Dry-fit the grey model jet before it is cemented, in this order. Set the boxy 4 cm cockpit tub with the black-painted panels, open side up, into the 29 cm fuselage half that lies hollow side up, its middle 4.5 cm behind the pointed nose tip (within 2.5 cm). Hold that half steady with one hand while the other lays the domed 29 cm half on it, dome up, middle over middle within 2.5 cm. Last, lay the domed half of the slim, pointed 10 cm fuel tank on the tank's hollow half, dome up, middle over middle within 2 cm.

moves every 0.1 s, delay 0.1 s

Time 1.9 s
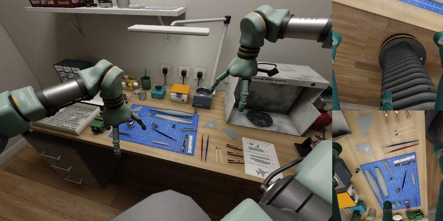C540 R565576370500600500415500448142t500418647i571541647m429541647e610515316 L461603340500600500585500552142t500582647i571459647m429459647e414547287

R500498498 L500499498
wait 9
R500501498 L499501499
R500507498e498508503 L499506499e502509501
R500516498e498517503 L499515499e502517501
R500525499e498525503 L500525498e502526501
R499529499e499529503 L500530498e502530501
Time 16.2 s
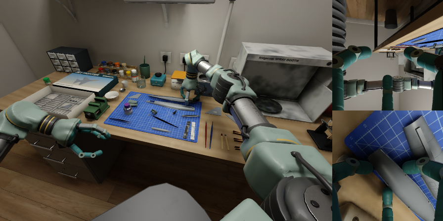C540 R535620416500600500401500484050t500467636i528516635m472516635e554560347 L445602328585553503470542586058t500537646i532481647m468481647e388590258

Rt500501499
Ri498499499m502500499
Ri498499499m502500499
R500496498t500501499
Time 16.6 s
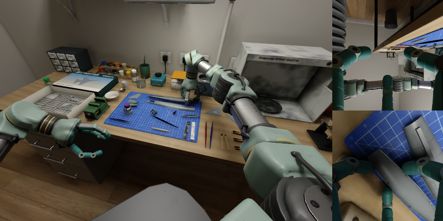C540 R535620416500600500401500484049t500467635i528516634m472515634e554560347 L445602328585553503470542586058t500537646i532481647m468481647e388590258

R500492498
R500486497t500501499i498499499m501500499
R500481497t500503497i498499498m502499498
R501478497t500501499i501501499m499500499
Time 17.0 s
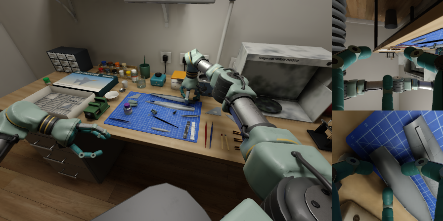C540 R535619416500600500401500484046t500468635i526515633m474515633e554559347 L445602328585553503470542586058t500537646i532481647m468481647e388590258

R500480497t500500499i501501500
R500486497
hold
R500497497
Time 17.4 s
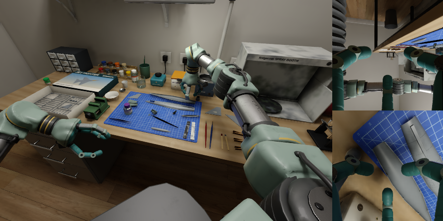C540 R535612416500600500401500484046t500469633i527515633m473515632e554556347 L445602328585553503470542586058t500537646i532481647m468481647e388590258

hold
R500498497500499500500t500497503i506503506m494504507
R499498497500496500500t500491511i509505512m491505513
R497498497500492500500t500488513m493504511
R495498497500487500500i507504508m493504508
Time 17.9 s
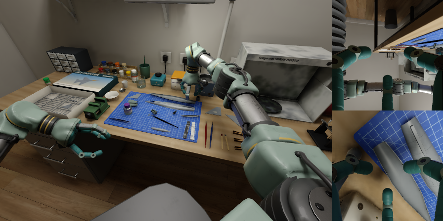C540 R535612416500600500401500483057t500465637i532518639m468519639e554555347 L445602328585553503470542586058t500537646i532481647m468481647e388590258

R493498497500483500500
R492498497501480500500t500497501
R492497497501478500500t500499499
R492497497501478500500t500499500
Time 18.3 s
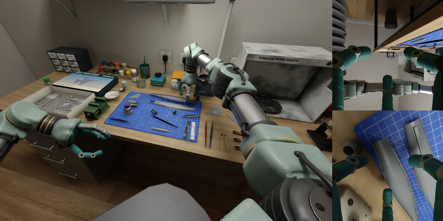C540 R533612416500600500406500466073t500456647i539522646m461522647e553555348 L445602328585553503470542586058t500537646i532481647m468481647e388590258

R492497497500478500500
R491498497500478500500
R491498497500478500500
R491498497500477500500
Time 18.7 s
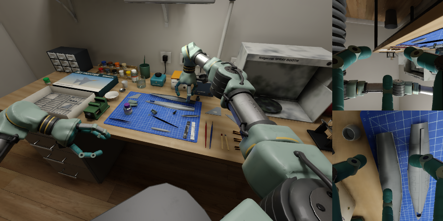C540 R530612416500600500418500443074t500455647i539522647m461523647e551555348 L445602328584553503470542586058t500537646i532481647m468481647e388590258

R492498497500478500500
R492498497500478500500
R492498496500478500500
R491498496500477500500
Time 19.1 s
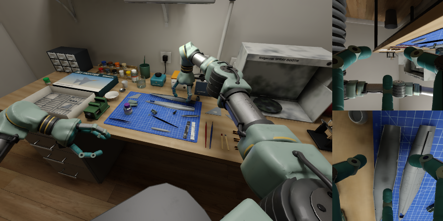C540 R527612416500600500436500424074t500455647i539522647m461523647e548554348 L445602328585553503470542586058t500537646i532481647m468481647e389590258

R492498496500478500500
R492498497500479500500
R493497497500481500500
R494497497501485500500
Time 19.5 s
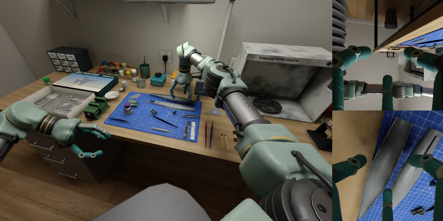C540 R525612416500600500458500409074t500455647i539522647m461523647e545554348 L445602328584553503470542586058t500537646i532481647m468481647e389590258

R496497496501489500500
R498498496
hold
hold
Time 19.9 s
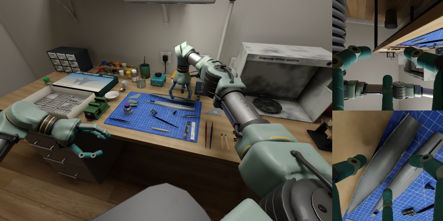C540 R523612416500600500472500404074t500455647i539522647m461523647e544553348 L445602328585553503470542586058t500537646i532481647m468481647e389590258

hold
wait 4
R501503495
R502507495
R502511495500501500500
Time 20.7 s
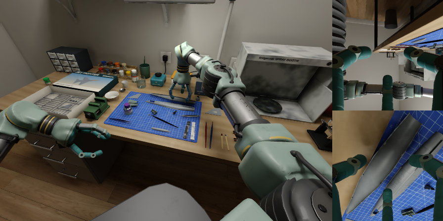C540 R523612416500600500472500404074t500455647i539522647m461523647e544554348 L445602328585553503470542586058t500537646i532481647m468481647e389590258

R502512496
R500512496
R500510497t500501500m501500500
R500506497t500504499i495497499m505497499
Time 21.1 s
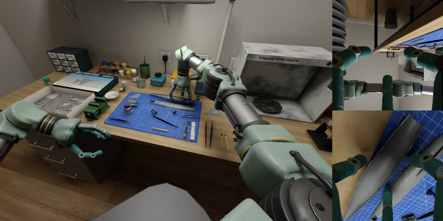C540 R523616415500600500471500404074t500455647i539522647m461523647e546556348 L445602328585553503470542586058t500537646i532481647m468481647e389590258

R500503497t500504496i497498497m503498497
R500502497t500503499i497498499m503498499
R500501496t500503499i497498499m503498499
R500501496t500503496i498499495m502499495
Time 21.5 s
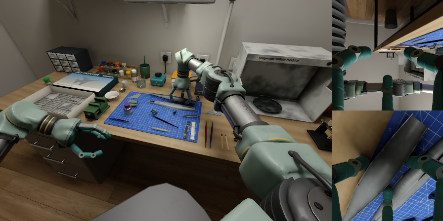C540 R523618416500600500471500404066t500459644i535520645m465520645e545557348 L445602328585553503470542586058t500537646i532481647m468481647e389590258

Rt500502499i497499499m503499499
Ri498499500m502499500
R500499497t500503499i497498499m503498499
hold
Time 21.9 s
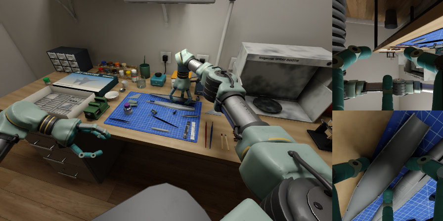C540 R523619415500600500471500404062t500461643i533519643m467520644e545558348 L445602328585553503470542586058t500537646i532481647m468481647e389590258

Rm502498498
hold
Rt500503499
Rm501498499
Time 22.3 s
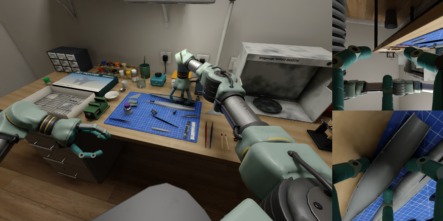C540 R523620416500600500471500404059t500462642i531518642m468519642e545558348 L445602328585553503470542586058t500537646i532481647m468481647e389590258

hold
R500495497
R500492496
R500486496
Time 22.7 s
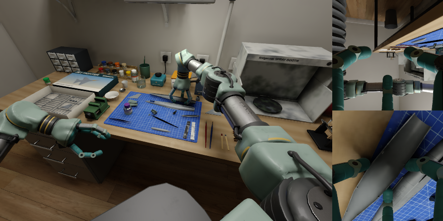C540 R523619416500600500471500404058t500462642i531519642m468519642e545558348 L445602328585553503470542586058t500537646i532481647m468481647e389590258

R501481496
R500478497
R500479497
R499484497t500501499i499499499m502499499
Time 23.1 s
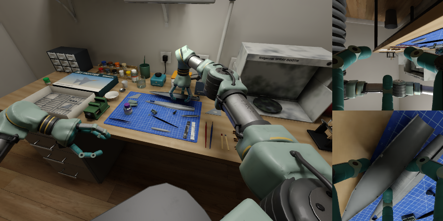C540 R524615415500600500471500404056t500464641i531518641m469518641e546555348 L445602328585553503470542586058t500537646i532481647m468481647e389590258

R500491496
Ri499499499
Rt500501499
Rm501500499
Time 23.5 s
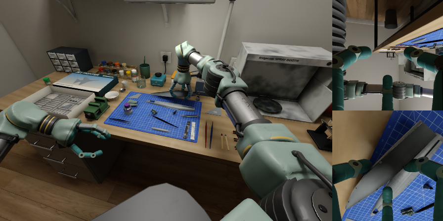C540 R523611415500600500471500404054t500465641i530517640m470517640e545553348 L445602328585553503470542586058t500537646i532481647m468481647e389590258

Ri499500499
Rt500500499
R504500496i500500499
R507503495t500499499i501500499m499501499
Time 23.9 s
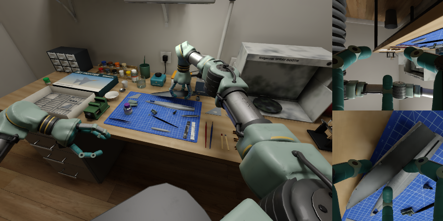C540 R523611415500600500471500404052t500465640i529517640m471517640e546553348 L445602328585553503470542586058t500537646i532481647m468481647e389590258

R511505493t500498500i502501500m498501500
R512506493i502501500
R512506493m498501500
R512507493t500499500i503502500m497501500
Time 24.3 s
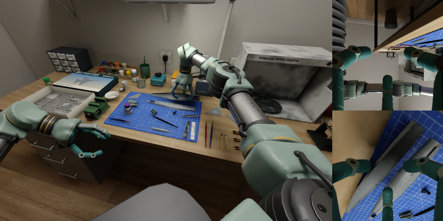C540 R526613414500600500471500404055t500464639i530517639m470518639e551554348 L445602328585553503470542586058t500537646i532481647m468481647e389590258

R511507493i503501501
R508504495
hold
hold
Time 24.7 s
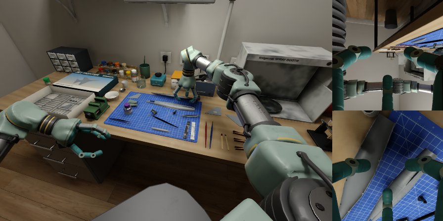C540 R530616413500600500471500404059t500463639i533519640m467519639e557556347 L445602328585553503470542586058t500537646i532481647m468481647e389590258

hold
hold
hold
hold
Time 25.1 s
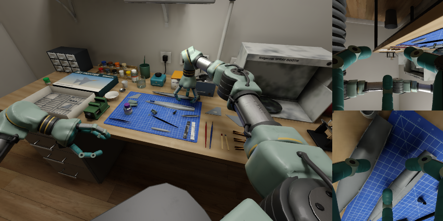C540 R530616413500600500471500404059t500463639i533519640m467519639e557556347 L445602328585553503470542586058t500537646i532481647m468481647e389590258

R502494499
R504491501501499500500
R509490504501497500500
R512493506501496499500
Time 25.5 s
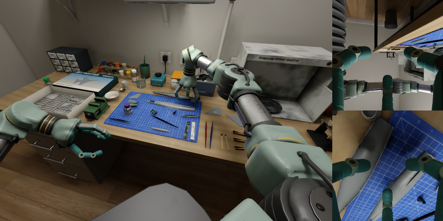C540 R531614414500600500472500404059t500463639i533519640m467519639e557556347 L445602328585553503470542586058t500537646i532481647m468481647e388590258

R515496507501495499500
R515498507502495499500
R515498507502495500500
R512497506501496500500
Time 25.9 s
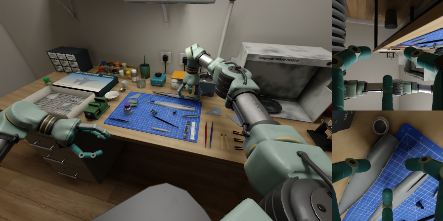C540 R536613417501600502477502403059t500463639i533519640m467519639e555554347 L445602328585553503470542586058t500537646i532481647m468481647e389590258

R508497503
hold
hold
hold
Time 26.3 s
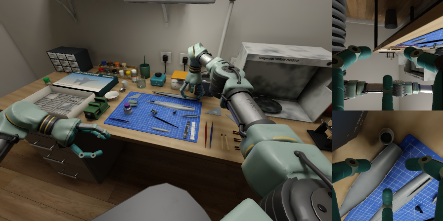C540 R538613419500600502480502402059t500463639i533519640m467519639e550554348 L445602328585553503470542586058t500537646i532481647m468481647e389590258

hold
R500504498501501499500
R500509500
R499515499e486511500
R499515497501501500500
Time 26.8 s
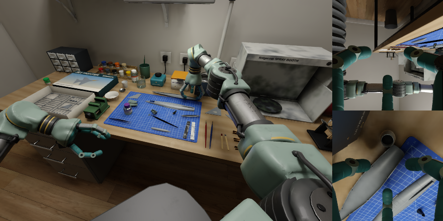C540 R539615420501600503479503402059t500463639i533519640m467519639e548555348 L445602328584553503470542586058t500537646i532481647m468481647e388590258

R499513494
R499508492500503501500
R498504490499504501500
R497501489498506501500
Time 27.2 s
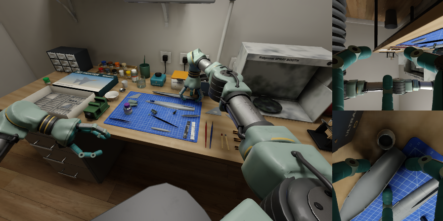C540 R538620419501600503477503403060t500463639i533519640m467519639e550558348 L445602328584553503470542586058t500537646i532481647m468481647e388590258

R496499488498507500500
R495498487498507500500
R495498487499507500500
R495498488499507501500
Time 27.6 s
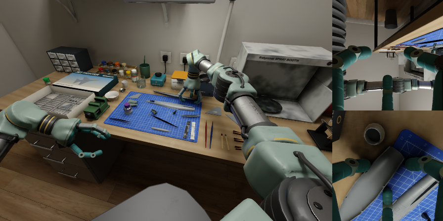C540 R537620416501600500470501405060t500463639i533519640m467519639e554558347 L445602328585553503470542586058t500537646i532481647m468481647e389590258

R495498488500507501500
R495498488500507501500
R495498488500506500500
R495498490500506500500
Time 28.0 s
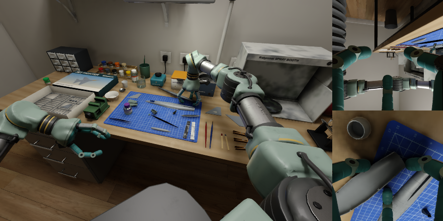C540 R535620413500600500462500408060t500463639i533519640m467519639e560558347 L445602328585553503470542586058t500537646i532481647m468481647e388590258

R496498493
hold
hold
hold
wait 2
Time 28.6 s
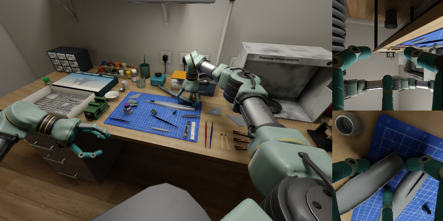C540 R534620411500600500458500409060t500463639i533519640m467519639e563559346 L445602328585553503470542586058t500537646i532481647m468481647e388590258

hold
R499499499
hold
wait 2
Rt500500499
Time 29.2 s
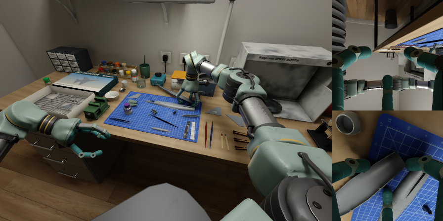C540 R534620412500600500458500409060t500463639i533519640m467519639e562559346 L445602328585553503470542586058t500537646i532481647m468481647e388590258

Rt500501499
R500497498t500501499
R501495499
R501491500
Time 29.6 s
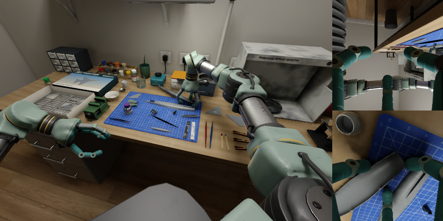C540 R534620412500600500458500409059t500464638i533519640m467519639e562559346 L445602328585553503470542586058t500537646i532481647m468481647e388590258

R501486499t500499501
R500482499500501500500t500496504i501501502m498501503
R497482500500503500500
R494485502500507500500m499501502
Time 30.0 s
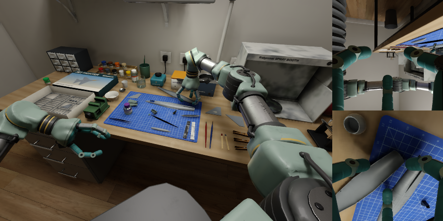C540 R534616412500600500458500409062t500461640i534519641m466519641e562557346 L445602328585553503470542586058t500537646i532481647m468481647e388590258

R489489504500511500500
R487492505500513500500
R488494504500512500500
R491495502500509500500
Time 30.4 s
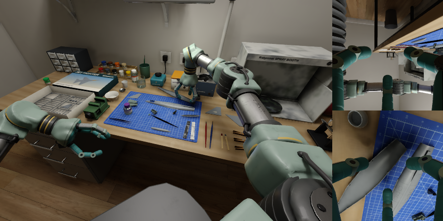C540 R531613414500600500447500415064t500460642i534520642m465520642e556555347 L445602328585553503470542586058t500537646i532481647m468481647e388590258

hold
R498497499501503499500
hold
hold
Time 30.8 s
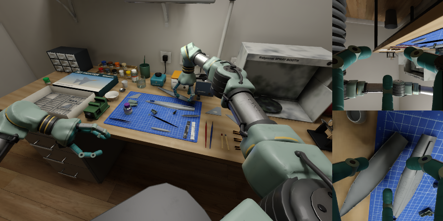C540 R529612415500600500442500419064t500460642i534520642m465520642e551554348 L445602328584553503470542586058t500537646i532481647m468481647e389590258

R500498497500500500500
hold
hold
hold
hold
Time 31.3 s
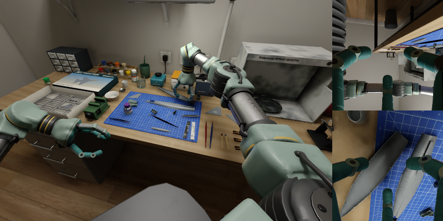C540 R529612415500600500441500419064t500460642i534520642m465520642e551554348 L445602328585553503470542586058t500537646i532481647m468481647e389590258

hold
R500498496
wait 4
R503502498500499500500t500500501i501501501m500500501
R505505498500498500500
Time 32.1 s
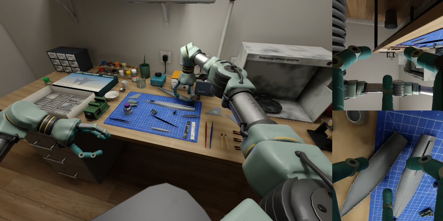C540 R529612415500600500441500419064t500460642i534520642m465520642e551554348 L445602328585553503470542586058t500537646i532481647m468481647e388590258

R505510498
R504511498500498500500
R502512498
R501510498t500502497i498499497m502499497
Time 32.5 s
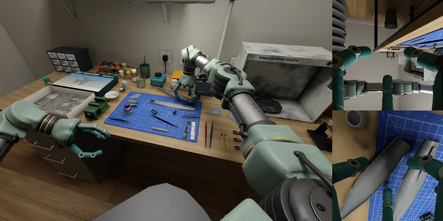C540 R531615416500600500443500418065t500460643i536521643m465520643e552556348 L445602328584553503470542586058t500537646i532481647m468481647e388590258

R500508497t500503498i497498499m502499499
R500505497t500502497i497498496m502499496
R500503497t500502499i498499500m501500500
R500501497t500501500i498499500m501499500
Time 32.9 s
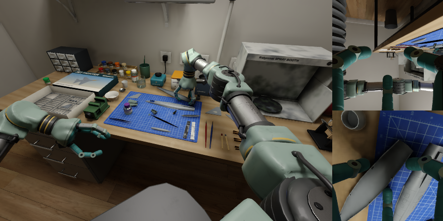C540 R531619416500600500444500417060t500462640i533519641m467519641e551558348 L445602328585553503470542586058t500537646i532481647m468481647e389590258

R500501497t500502498i497498495m503498495
Rt500503497i500500499m501500499
Rt500501500i500500499m501499499
Rt500501500i499500500m501499500
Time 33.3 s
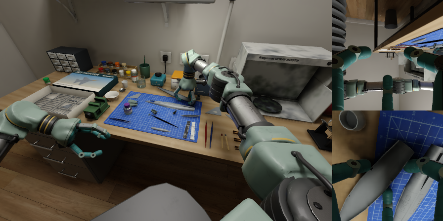C540 R531620416500600500444500417055t500464638i530517638m470518638e551558348 L445602328585553503470542586058t500537646i532481647m468481647e388590258

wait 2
Rt500501499i499499499m501499499
hold
Rm501499499
Rt500501499
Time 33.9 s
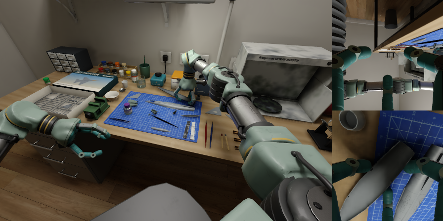C540 R531620416500600500444500417054t500464638i529517637m470517638e551558348 L445602328585553503470542586058t500537646i532481647m468481647e388590258

R501498495
R504497493501499500500m501499499
R508496490501498500500i499499499
R511496489500497500500
